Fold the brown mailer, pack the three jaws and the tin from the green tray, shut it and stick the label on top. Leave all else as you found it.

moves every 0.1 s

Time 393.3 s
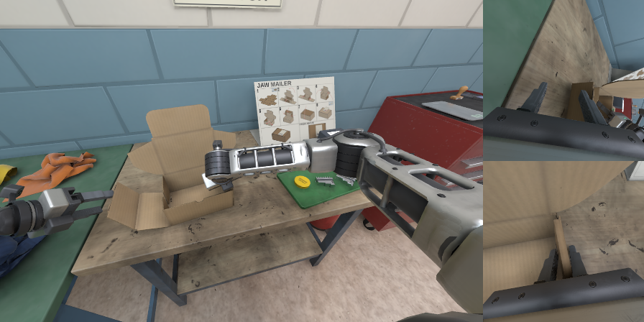C539 R482607350498583556592479533023e554551316 L402596322534562571570433525062e366536218 E487539

L537490514
L537490514499499499506
L537491514
L538491514500499500506
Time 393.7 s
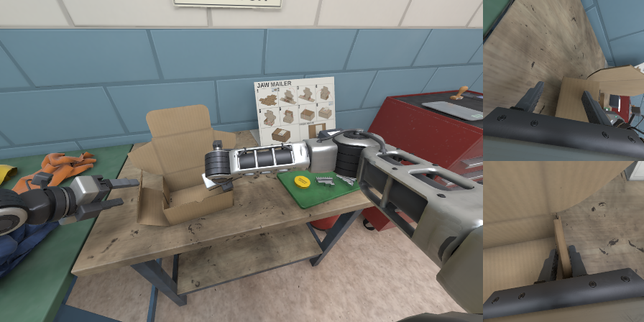C539 R482607350498583556592479533023e554551316 L415591326534562571569433526074e366536228 E487539

L539495515
L538499516e507504534
L536503516499500501500
L532506515498500504497
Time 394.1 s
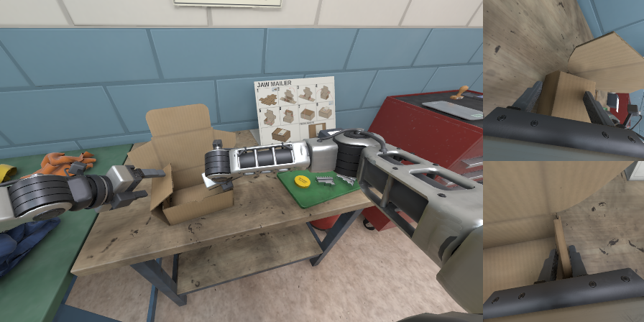C539 R482606350498583556592479533023e554551316 L434589332533562571570434526080e369537241 E487539

L522509510497500507500
L512509506496500509495
L507509504495500510500
L505510504495500511495
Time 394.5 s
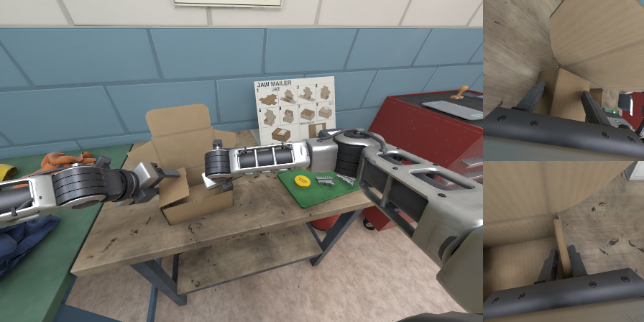C539 R482606350498583556592479533023e554551316 L440591335526568568576442529072e374538253 E487539

L503510503495500512500
L501511502495500512496
L500512502495500512500
L500513502495500511496e512495518
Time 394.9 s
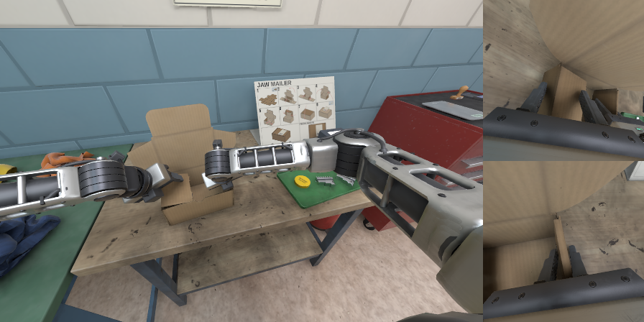C539 R482606350498583556592479533023e554551316 L442595335511577563586461533063e378536260 E487539

L498512501495500511500e512494517
L498512501495501511493
L496511501495500511500
L497511501495500511490
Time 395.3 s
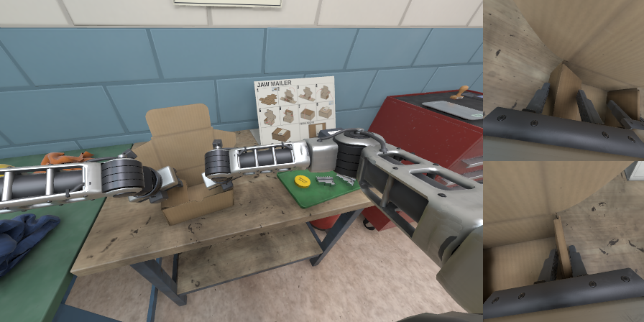C539 R482606350498583556592479533023e554550316 L441599335497581558591478535052e383534267 E487539

L495512500494500513494
L494513499493500515490
L491510498493500516485
L489506497493500515490e514493513
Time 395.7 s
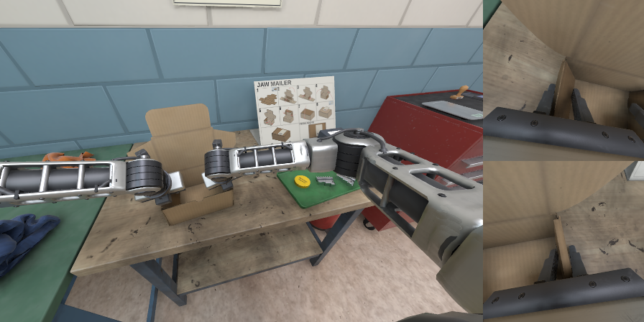C539 R482606350498583556592479533023e554550316 L439602334480583551593501536032e390533274 E487539

L488506497493500515500e515493513
L489505498494500514496
L491504499496499509500
hold
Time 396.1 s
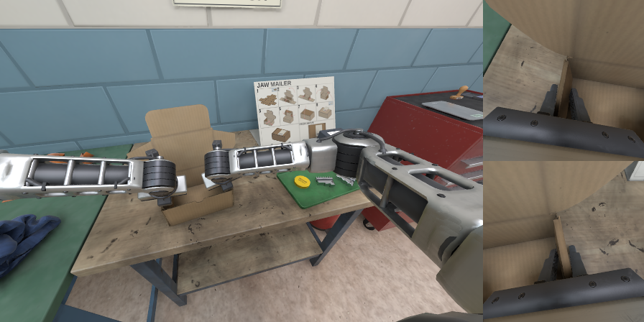C539 R482607350498583556592479533022e554551316 L436604333466582546592519534025e395532278 E487539

hold
L495503500499499501494
hold
hold
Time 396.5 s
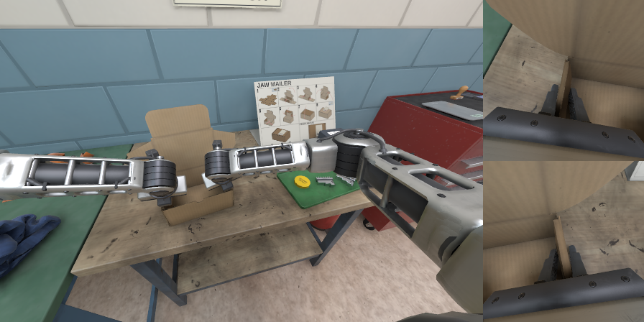C539 R482607350498583556592479534022e554551316 L436604333466582545592519534022e395532278 E487539

hold
hold
hold
hold
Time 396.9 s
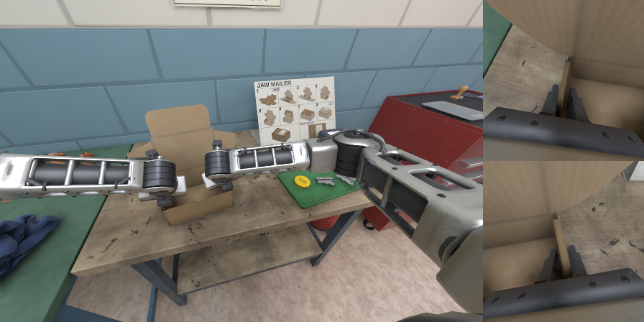C539 R482607350498583556592479534022e554551316 L436604333466582545592519534021e395532278 E487539

hold
L497505501
L497509501
L497513501
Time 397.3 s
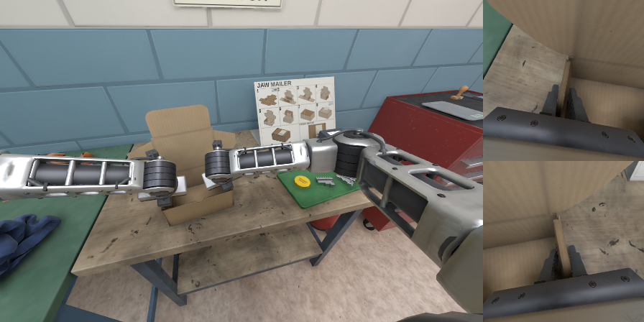C539 R482607351498583556592479534022e554551316 L435604333465582545592519535021e395532278 E487539

L497516501
R500517501 L497518501
R500518501 L498519501
R500519501 L498521501
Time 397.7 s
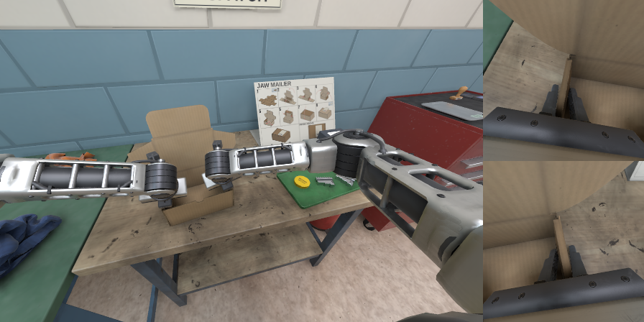C539 R482607351498583556592479534022e554551317 L435606334465582546592519535021e395533279 E487539

L498523501
L498523501
L498522502500500501508
L498521502501501501500
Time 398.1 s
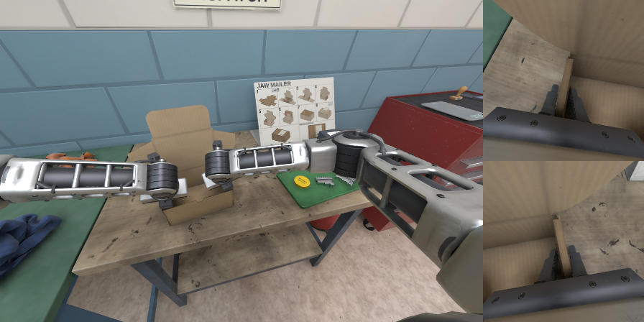C539 R482607351498583556592479534023e554551317 L435607333465583544591520536022e395534279 E487539

hold
hold
hold
hold
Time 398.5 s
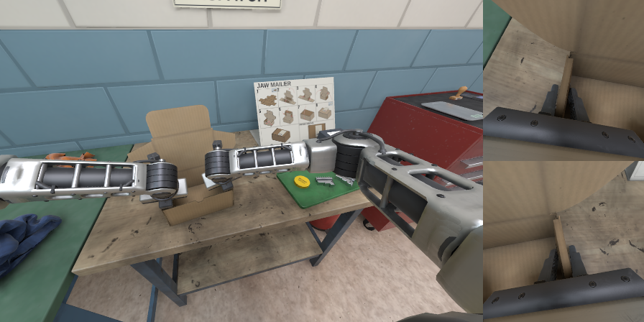C539 R482607351498583556592479533023e554551317 L435607333465583543591520535022e395534279 E487539

hold
hold
hold
R500509501502500500521 L498510502501501502522
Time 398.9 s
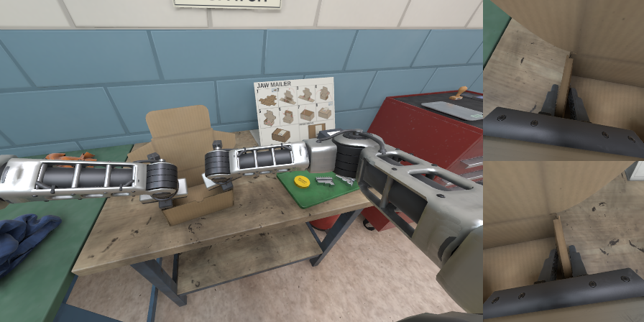C539 R482607351498583556592479533023e554551317 L435607333465583543591520535022e395534279 E487539

R500500500 L499501502
R499493500e502500500 L499494502e500494500
R499486499e503492502 L499487501e499490501
R500473491e504484503 L505474494e499484499
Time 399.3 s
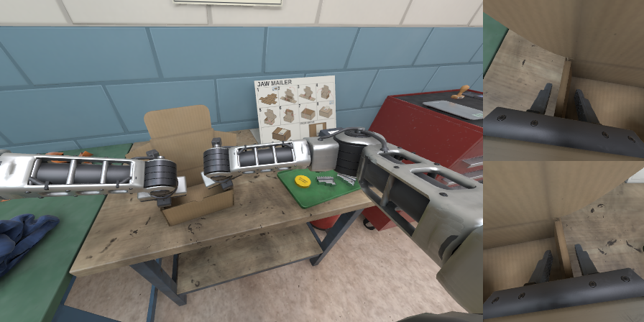C539 R482604349499583556592478533044e554549316 L435605332465583543592521534044e395531277 E487539

R503461483501500501500e506480503 L510460487502500500500e497478496
R513459482498500501500e515480501 L509458484501503500500e494476492
R525465487496500501529 L503464485499506500500
R538477497494500500500 L498474490497511499500
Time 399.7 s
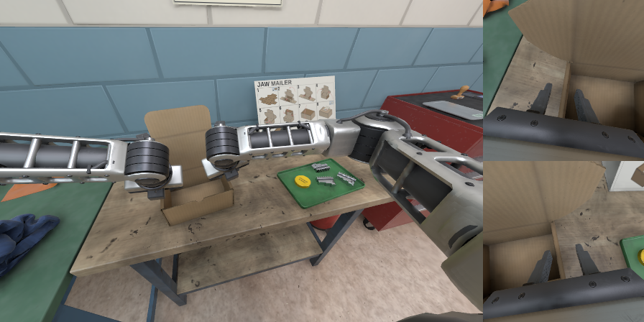C539 R488587343497583555592480534061e561541316 L438587326467582546593521531044e393522274 E487539

R546489503492500500500 L495482493496516499500
R550494507491501501500 L494487495496518499500
R550495508491501501500 L493488495496518499500
R551495508492501500500e545493479 L491488495496518498500
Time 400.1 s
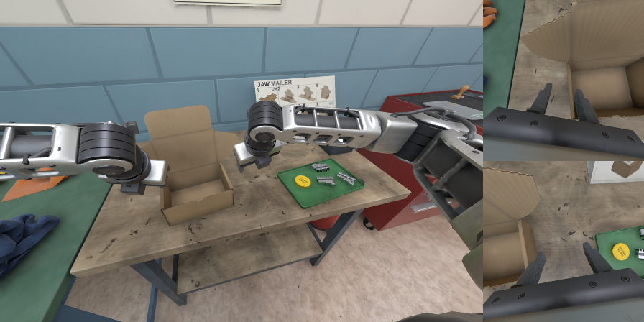C539 R508583345497589545592486535073e581539310 L436580323480586548598520506044e384519265 E487539

R550495507492500500500e542492477 L490487495497518498490
R550495508492500500500e538492476 L490487495497518499500
R550496508492501501500 L490489495496518499500
R550495508492501501500 L490488495496518499500
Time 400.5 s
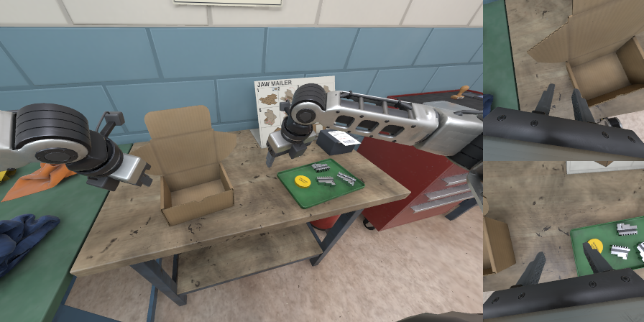C539 R529581348496594534593491536073e597536300 L432575321494588547596518479034e377518254 E487539

R550496507491501500500 L490488495496518499500
R548502506490501500500 L490487495496518499500
R543512505490501500500 L490487495496519499500
R529529501491500500500 L489488495496519499500e495498485
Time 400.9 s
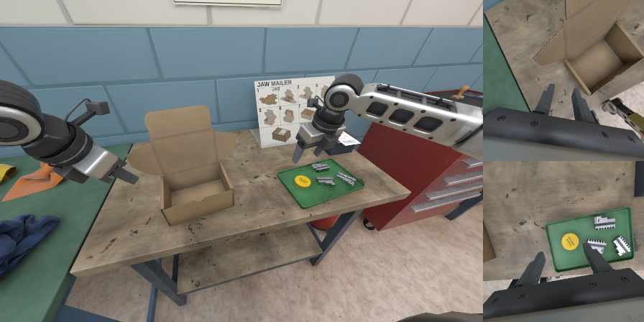C539 R549582350495598521593497536073e606536291 L427569319508591541587514453034e372519245 E487539

R514541497492500501500 L489488495496518499500
R504531496495501500500 L490488495496518499500
L490488495496518499500
R499501500500500500500 L490487495496519499500
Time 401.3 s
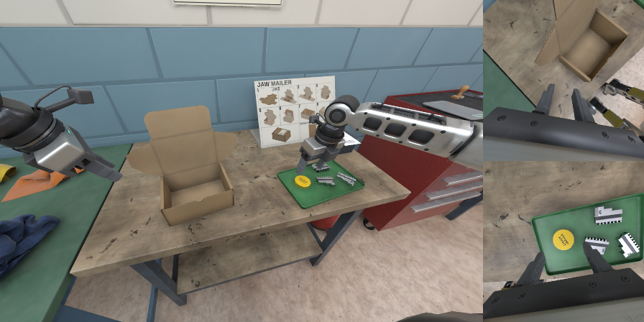C539 R553593349495599513593500536073e606539290 L423564317519593532572509431034e371519240 E487539

L490487495496519499500
L491487495496518499500
L490488495496518499500
L491488495497517499500
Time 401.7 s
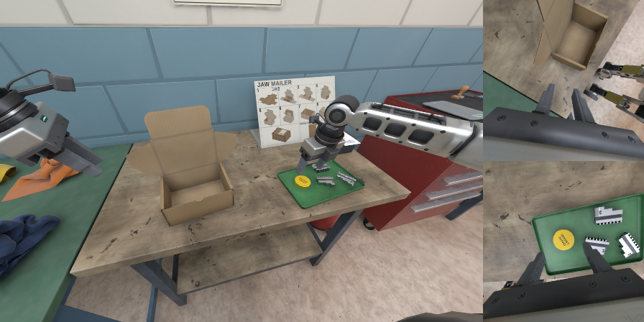C539 R553593349495599513593500536073e606539290 L419559315527594522554504416034e371519240 E487539

L492490495497516499500
L495493497498511499500
L497497499499505500500
hold
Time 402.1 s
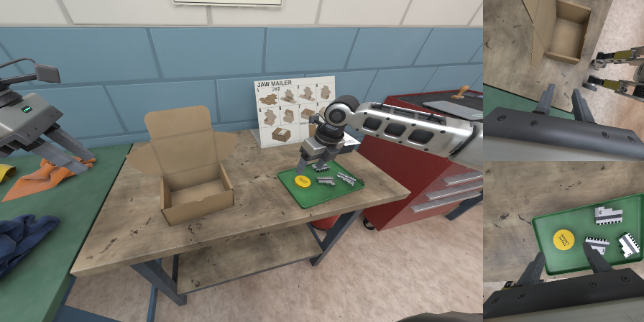C539 R553593349495599513593500536073e606539290 L416555313532594512536500407034e371519242 E487539

hold
L500500500500500500500
hold
R500502500
R498513502
R496526504
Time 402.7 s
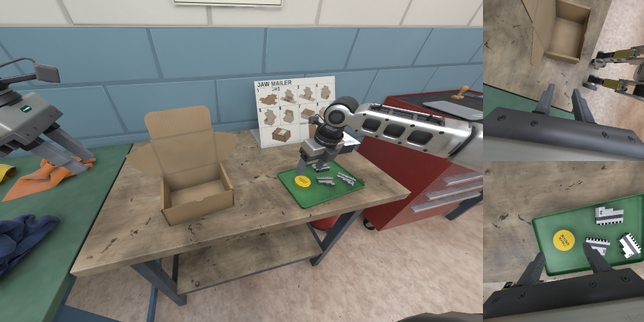C539 R553595350495599513593500536073e606539291 L416555313532594512536500407034e371519242 E487539

R497533503
R498532502
R499525501
R500517500e498502502
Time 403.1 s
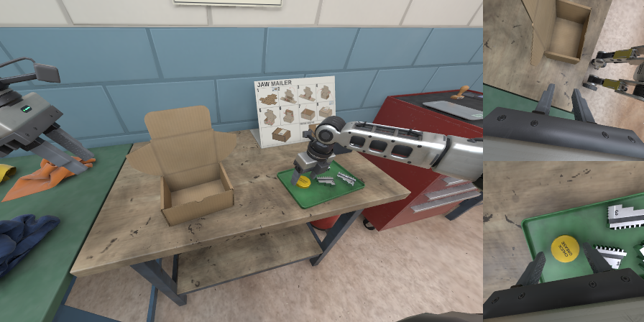C539 R552607351495599513593500536073e604543292 L416555313532594512536500407034e371519242 E487539

R500509500
hold
hold
R500500499500500500476
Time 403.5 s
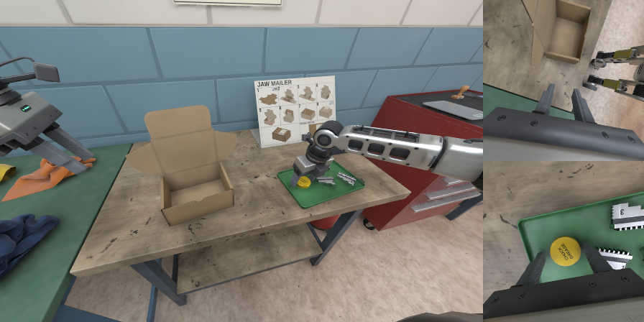C539 R552610351495599513593500536073e604543292 L416555313532594512536500407034e371519242 E487539

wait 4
R500500500500500500491
hold
hold
R500477501
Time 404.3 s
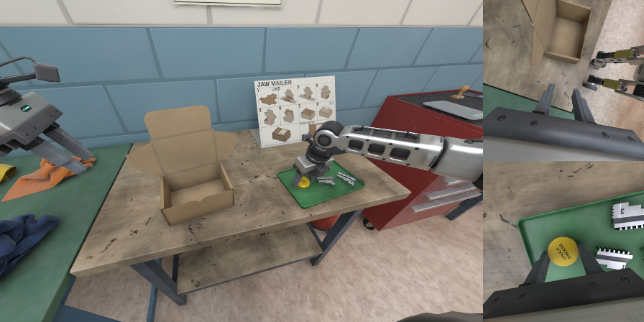C539 R552610351495599513593500536054e604543292 L416555313532594512536500407034e371519242 E487539

R500454501
R499443500
R494447498
R479460494
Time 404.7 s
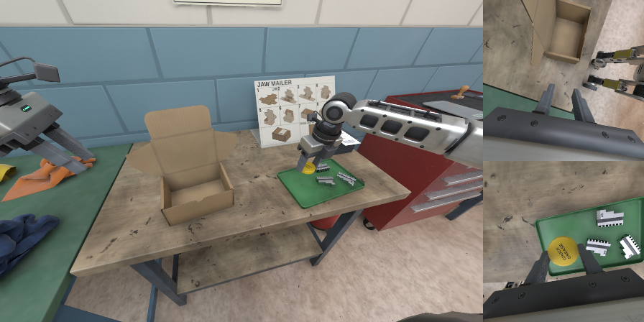C539 R551592351495599514593500536054e605538292 L416555313532594512536500407034e371519242 E487539

R462475490e483492518
R451488488e476496523
R447496487e473497524
R447501486
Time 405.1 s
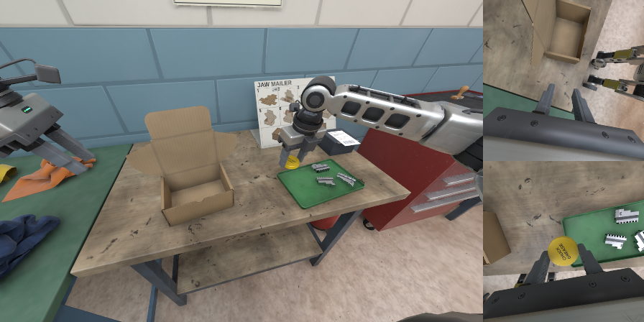C539 R532583346495599513593500536054e596536301 L416555313532594512536500407034e371519242 E487539

R447500487
R446500487500499500500
R446500487
R447500486
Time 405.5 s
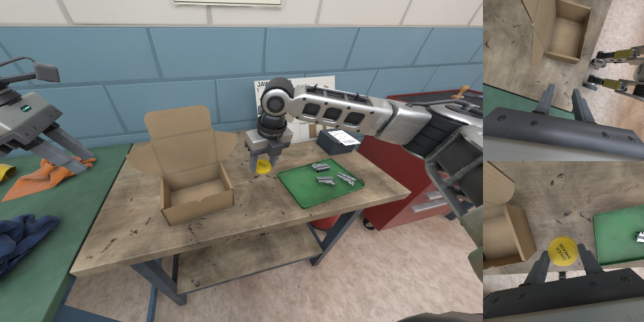C539 R509582340495599513593499537054e580536311 L416555313532594512536500407034e371519242 E487539

R447500486
R447500487e454497513
R447500487e451497510
R447500486e452499506
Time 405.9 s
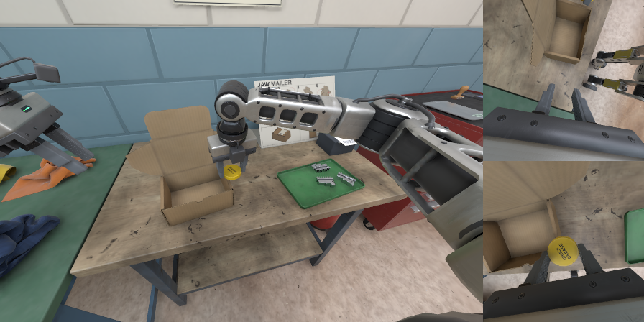C539 R486583335495599513593499537054e560536317 L416555313532594512536500407034e371519242 E487539

R449504486e452499503
R462519490
R479537495
R498546500
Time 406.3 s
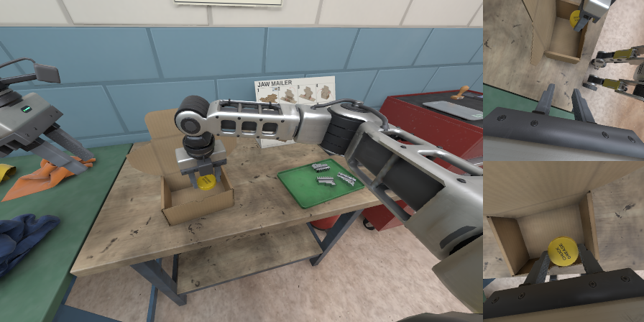C539 R470590331496599513593499537054e545539317 L416555313532594512536500407034e371519242 E487539

R509549501
R509541501
R503529500
R500517500
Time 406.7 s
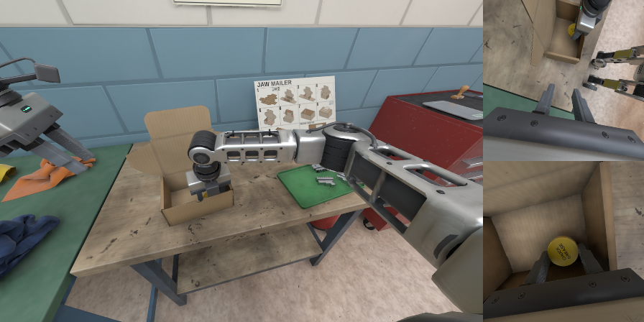C539 R473608331495599513593500537054e547548316 L416555313532594512536500407034e371519242 E487539

R500511500500499500510
R500505500500500500509
R500502500500500500500
hold
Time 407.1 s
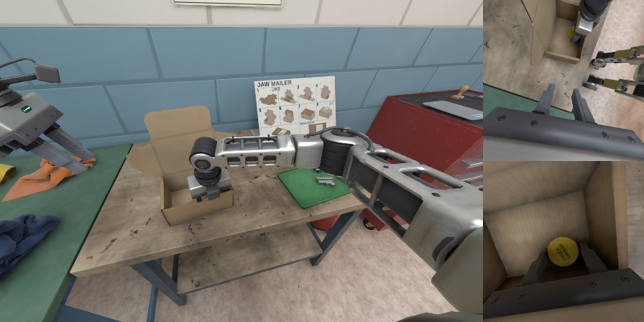C539 R473611331495599513593500537063e547550316 L416555313532594512536500407034e371519242 E487539

hold
hold
R498478500
R495456499e497477504
R491445499e494471504
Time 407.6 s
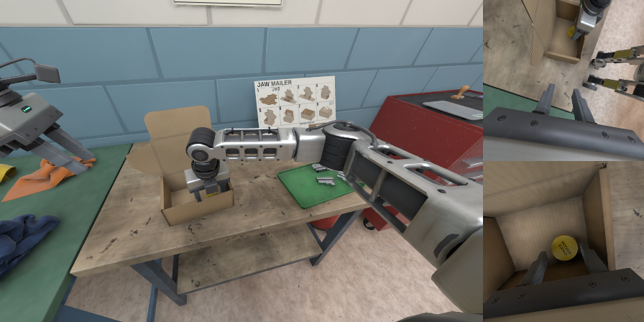C539 R472605331495599513593500537063e546545317 L416555313532594512536500407034e371519242 E487539

R493449499e492471503
R509459504e508479502
R527470510500501500515e526487501
R542484516e537492500
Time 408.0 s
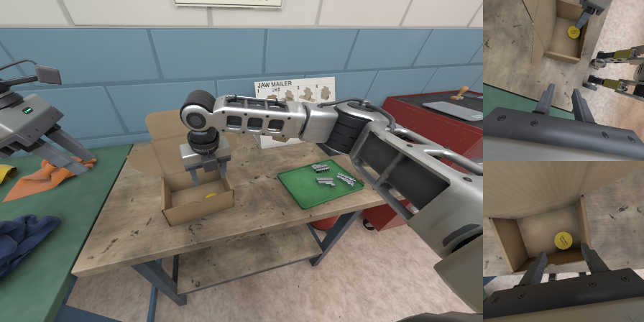C539 R475585333495599514593500537078e550537318 L416556313532594512536500407034e371519242 E487539

R548496518500501500500 L500501500e501500500
R550501518
R550499518500501500500
R551501518
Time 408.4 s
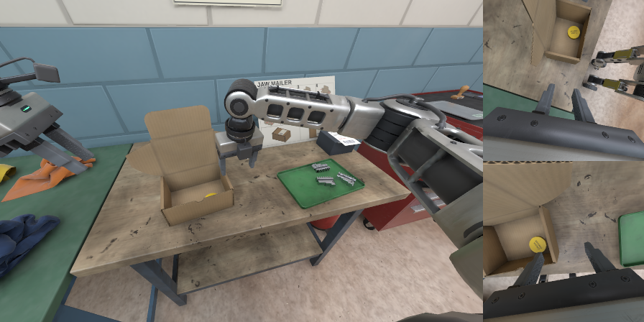C539 R496582340495599514593500536078e569536315 L416555313532594512536500407034e371518242 E487539

R551500519
R550500519500501500500
R550500518500502500500
R550501518
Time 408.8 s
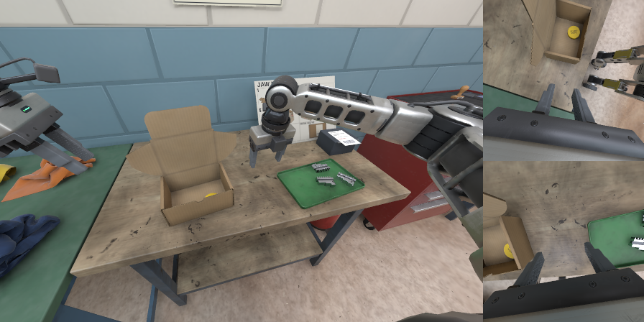C539 R515582347494599514594500535078e585536308 L416555313532594512536500407034e371518241 E487539

R550500519500501499500
R551500519e524496484
R551500518500501500500e523496483
R550500518500502500500e520498484
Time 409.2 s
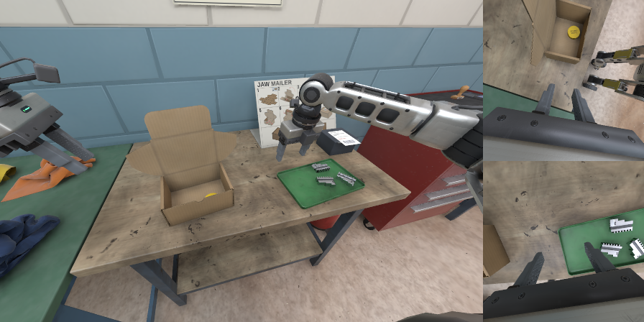C539 R539583355495599514594500533078e596536301 L416555313532594512536500407034e371518241 E487539

R550500518e516500486
R550500519e514499487
R550500519500501500500e512498488
R550501518
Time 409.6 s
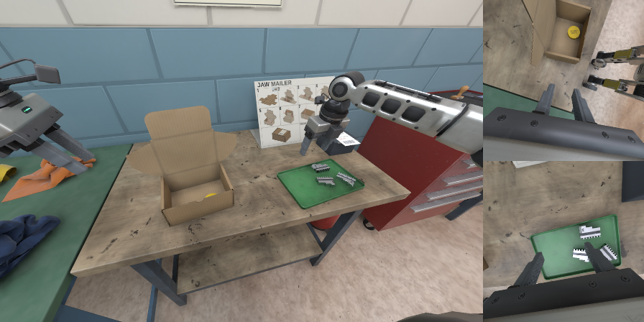C539 R561583363495599513595501532078e602535295 L416555313532594512536500407034e371518241 E487539

R548504517500501499500
R535518509500501499500
R520531501
R509527498501501500500
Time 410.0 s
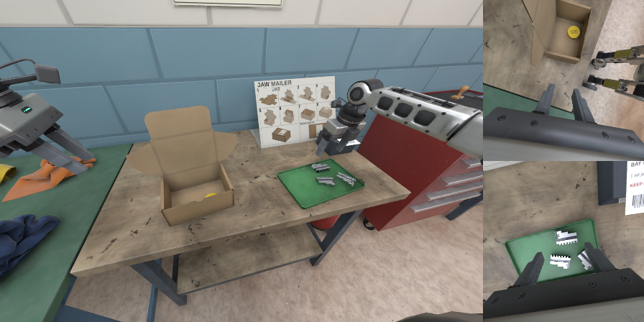C539 R576590367496599513595500530078e605537292 L416555313532594512536500407034e371518241 E487539

R504514499
hold
hold
hold
